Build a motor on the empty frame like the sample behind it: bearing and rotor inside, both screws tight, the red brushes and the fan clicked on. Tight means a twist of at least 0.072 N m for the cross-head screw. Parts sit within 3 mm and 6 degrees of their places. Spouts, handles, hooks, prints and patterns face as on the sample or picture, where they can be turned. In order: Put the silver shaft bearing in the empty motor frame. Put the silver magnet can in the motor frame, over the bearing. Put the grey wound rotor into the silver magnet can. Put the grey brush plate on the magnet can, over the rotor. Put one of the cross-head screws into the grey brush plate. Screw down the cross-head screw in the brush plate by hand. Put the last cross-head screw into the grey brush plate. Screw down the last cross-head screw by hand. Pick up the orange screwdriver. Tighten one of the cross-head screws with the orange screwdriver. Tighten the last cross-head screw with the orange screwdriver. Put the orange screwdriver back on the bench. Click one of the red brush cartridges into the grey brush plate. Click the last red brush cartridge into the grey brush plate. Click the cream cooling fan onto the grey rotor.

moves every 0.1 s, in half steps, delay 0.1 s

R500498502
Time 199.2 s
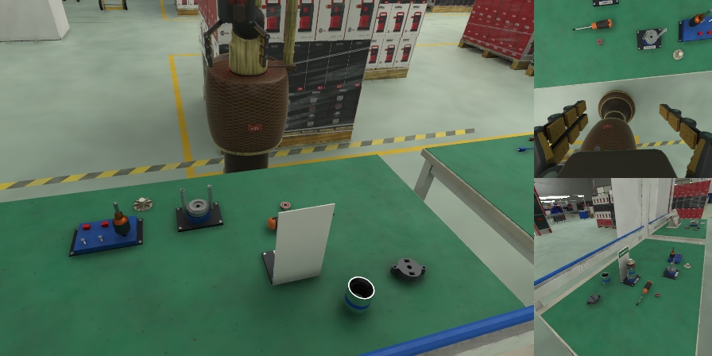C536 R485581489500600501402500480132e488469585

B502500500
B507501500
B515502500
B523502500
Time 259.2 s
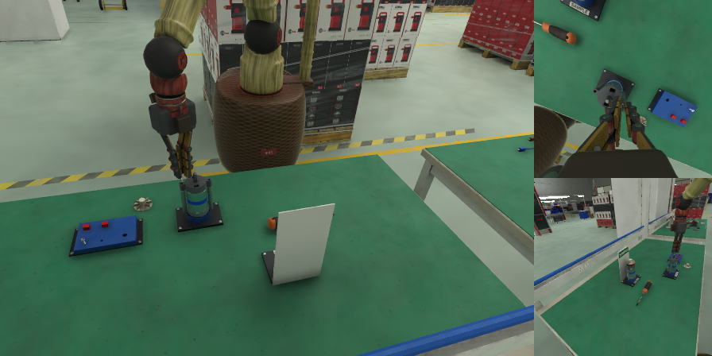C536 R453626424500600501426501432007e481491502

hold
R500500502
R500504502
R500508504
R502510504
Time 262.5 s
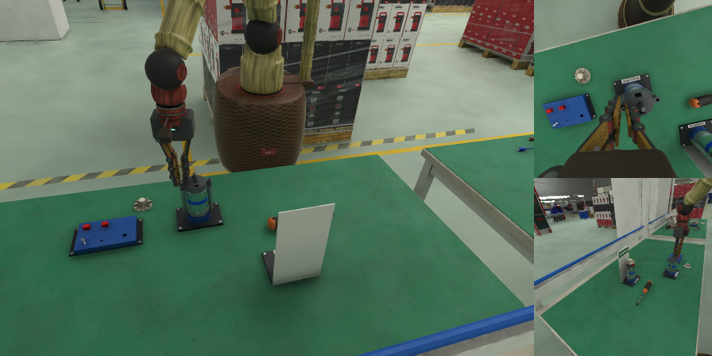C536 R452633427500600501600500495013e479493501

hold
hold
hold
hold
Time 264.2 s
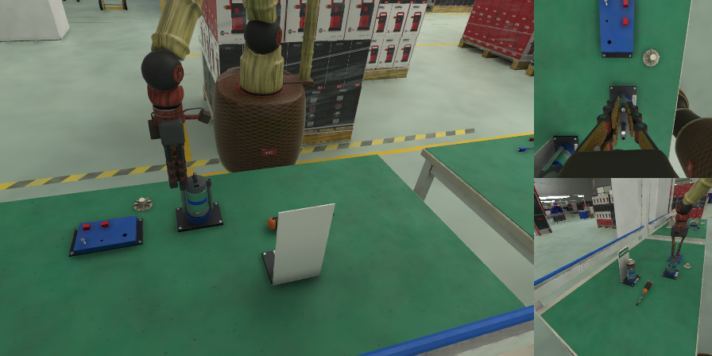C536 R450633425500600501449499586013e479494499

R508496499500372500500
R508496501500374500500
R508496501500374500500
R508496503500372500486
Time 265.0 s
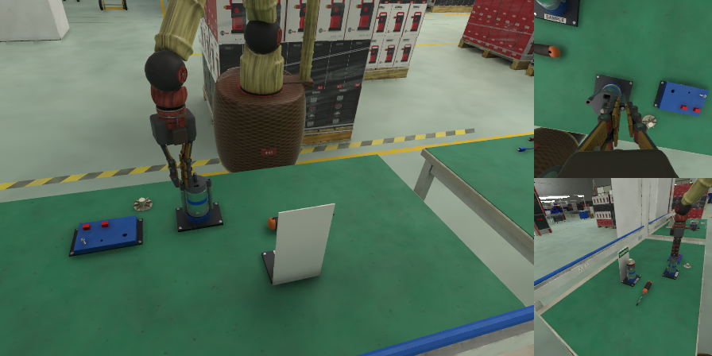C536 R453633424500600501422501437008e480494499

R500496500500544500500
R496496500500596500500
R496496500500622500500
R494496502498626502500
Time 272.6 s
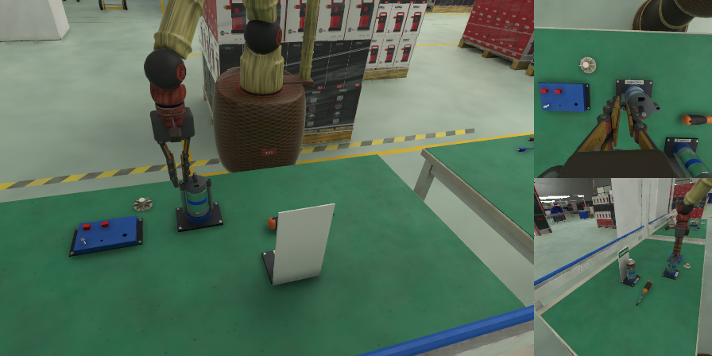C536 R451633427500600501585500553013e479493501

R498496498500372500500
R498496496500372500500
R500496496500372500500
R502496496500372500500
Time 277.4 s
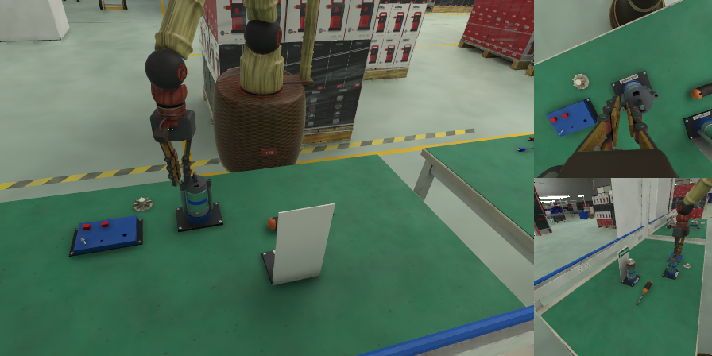C536 R452633427500600500599499513013e480493501

R494496500500374502500
R496496498500372500500
R498496496500372500500
R498496496500372500500
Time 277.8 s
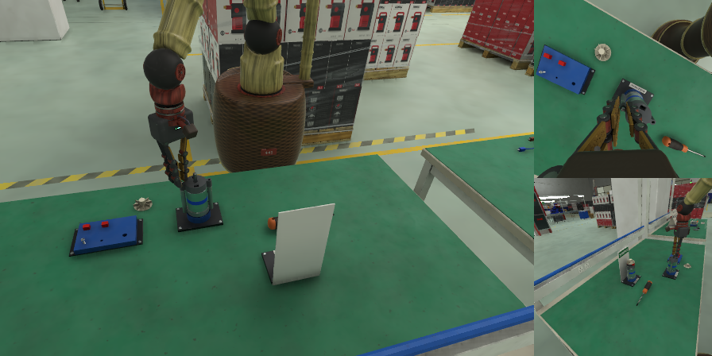C536 R450633427500600500554500584013e479493500

R500496496500372500500
R502496496500372500500
R504496496500372500500
R504496496500372500500
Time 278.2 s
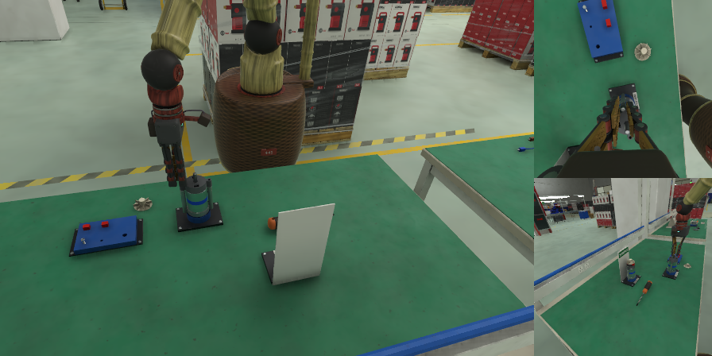C536 R450633425500600500469500595013e479494500

R504496496500372500500
R506496498500372502500
R508496499500372502500
R510496501500372500500
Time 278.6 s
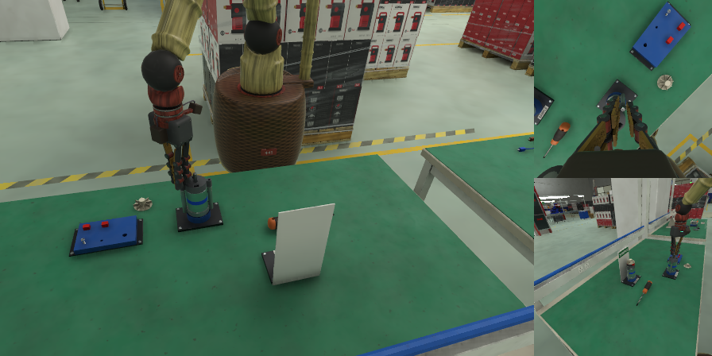C536 R451633424500600500407500537013e480494499

R510496503500372500486
R508496505500372500500
R508498505500380500500
R506498504500422500500
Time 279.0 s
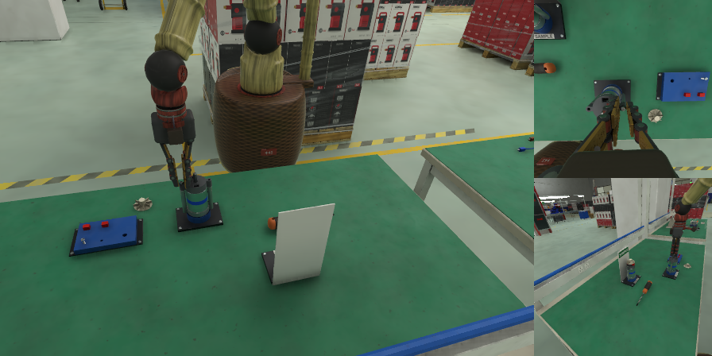C536 R453633424500600500413500451013e480494499

R502498504500476500500
R500496502500544500500
R498496502500594500500
R496496502500622500500
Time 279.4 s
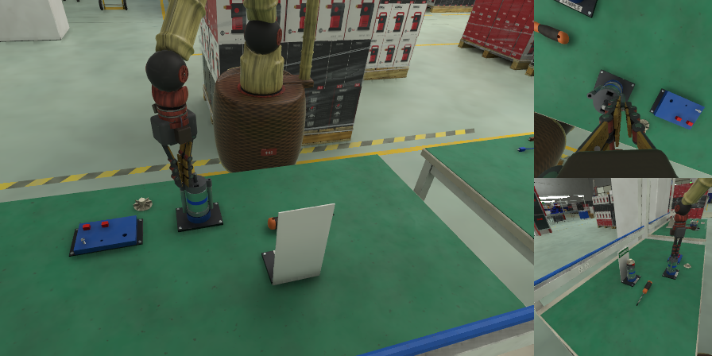C536 R453633424500600500414500449007e480494499

R494496502500628500500
R496496504500628500500
R496496506500628500500
R495496508500628500500
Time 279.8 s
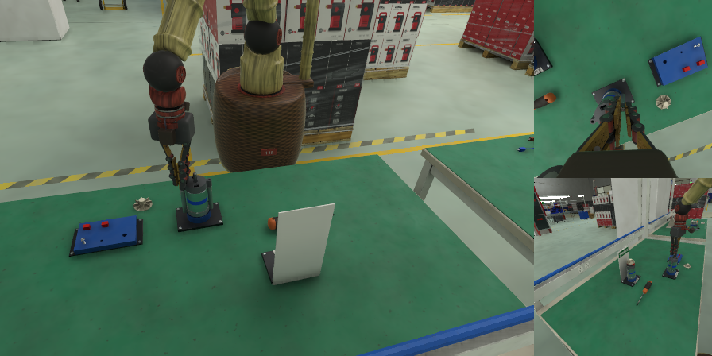C536 R451633424500600500406500533007e479494499

R497496508500628500500
R497496510500628500500
R499496510500628500500
R501496510500628500500
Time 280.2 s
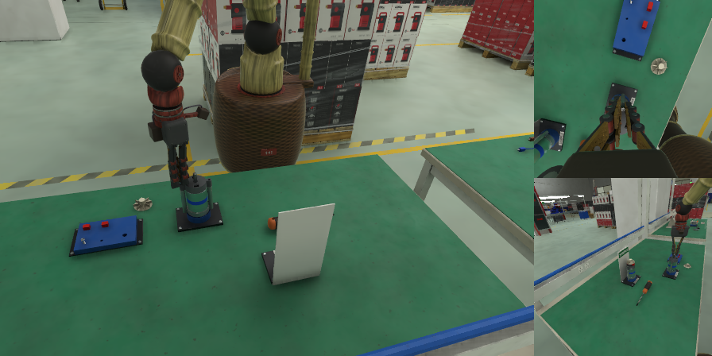C536 R450633425500600500465500594007e479494500

R503496510500628500500
R503496510500628500500
R505496510500628500500
R507496509500628500500
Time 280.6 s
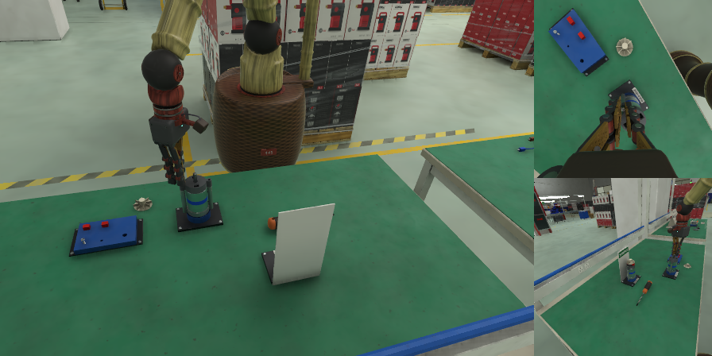C536 R450633426500600500541499591007e479494500

R508496507500628500510
R508496507500626500506
R508496505500618500500
R506496504500578500500
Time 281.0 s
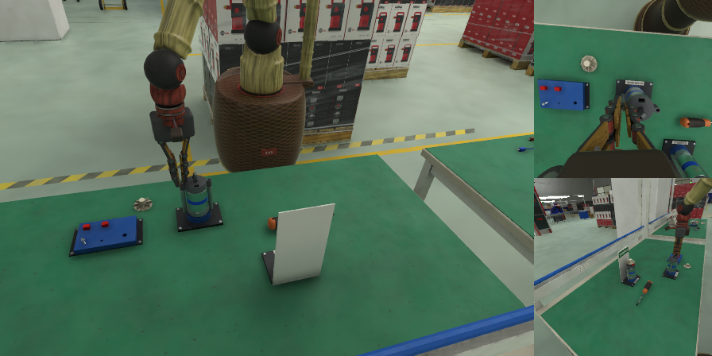C536 R452633427500600500599500517008e480493501

R504496502500534500500
hold
hold
hold
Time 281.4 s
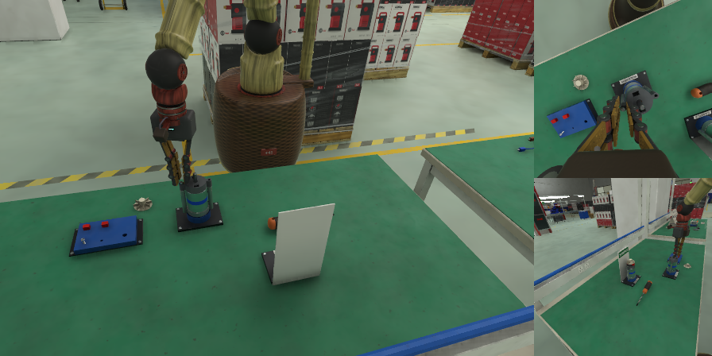C536 R452633427500600501600500492013e480493501

Re499496492
hold
hold
hold
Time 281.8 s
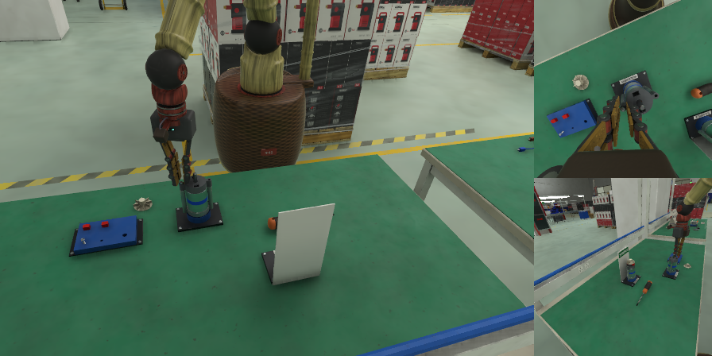C536 R452633427500600501600500492013e480493501

R498494502500454500500
R496494502500406500500
R496496500500380500500
R496496500500378500500
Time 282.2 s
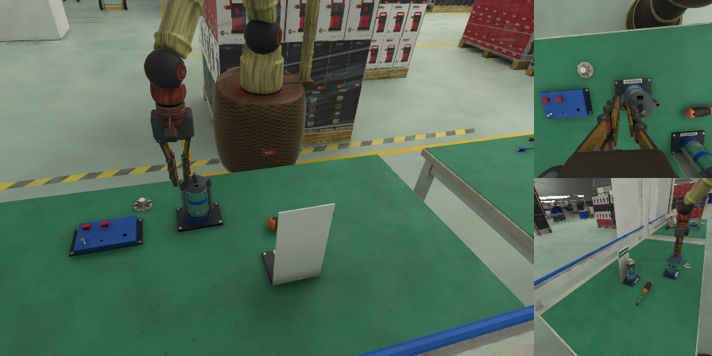C536 R451633427500600501591499541013e479493501

R496496498500378500500
R496496498498378500500
R498498496500378500500
R500496496500378500500
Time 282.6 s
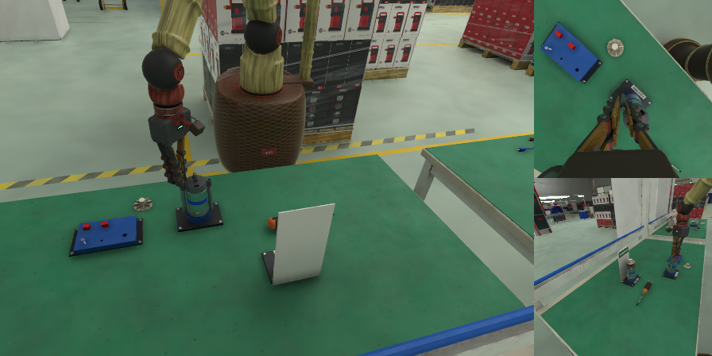C536 R450633426500600500539500592013e479493500

R502496496500376500500
R502496498500376500500
R504498498500378500500
R506496496500378500487
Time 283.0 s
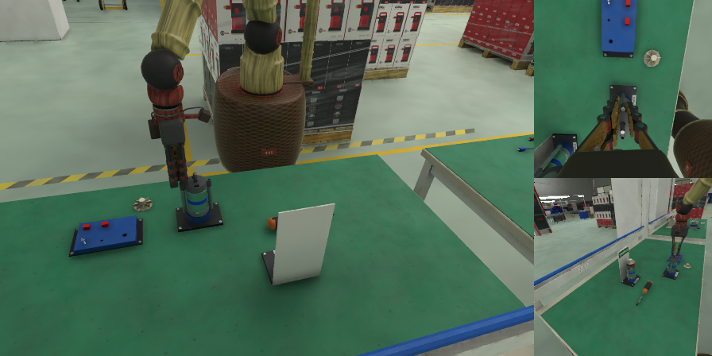C536 R450633425500600500448500585013e479494499

R506498496500378500500
R506496498500386500500
R506498500500424500500
R504496502500476500500
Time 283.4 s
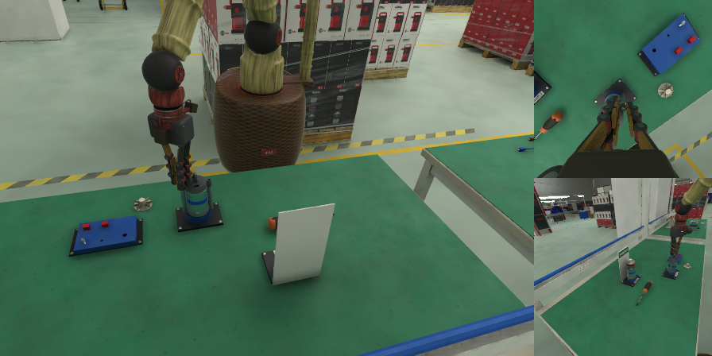C536 R451633424500600501404500528010e479494499

R500496504500542500500
R498496506500590500500
R498496506498616502500
R497496508500622502500
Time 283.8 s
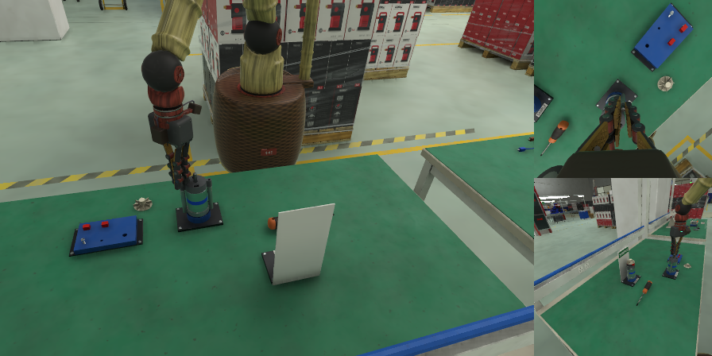C536 R451633425500600500428500570007e479494499

R499496508500624500500
R499496510500622498500
R501496510498622500500
R503496510500622500500
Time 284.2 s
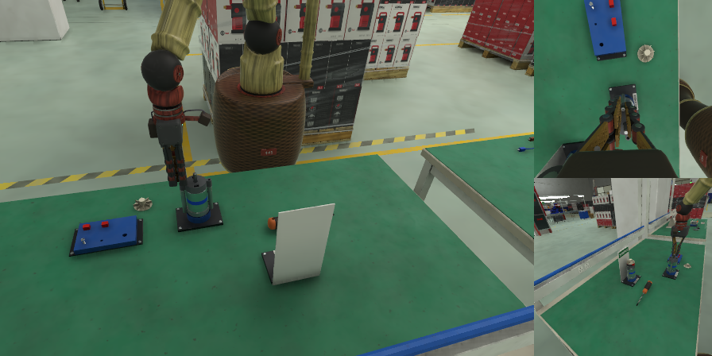C536 R450633426500600500504500600007e479493500

R503496508500622500500
R505496508500622500500
R506496506500624500500
R508496507500624500510
